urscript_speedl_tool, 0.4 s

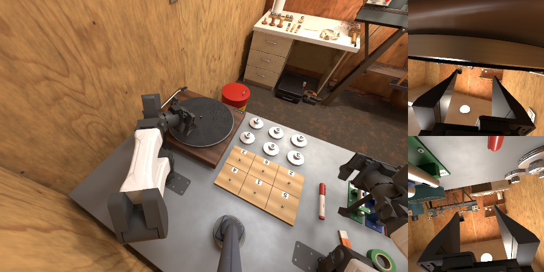R 511 529 234, 39 45 81, -90 1 43, 75. L -63 529 467, 68 38 62, -64 -9 76, 75. Camera 1456, 0 81 59, 100 0 0

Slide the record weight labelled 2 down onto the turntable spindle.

speedl(in_tool([0.000, 0.000, 0.000, 0.00, 0.00, 0.00]), a=5) # right
rq_move(0) # right
speedl(in_tool([0.003, -0.013, 0.011, 0.05, 0.14, 0.04]), a=5) # left
rq_move(10) # left
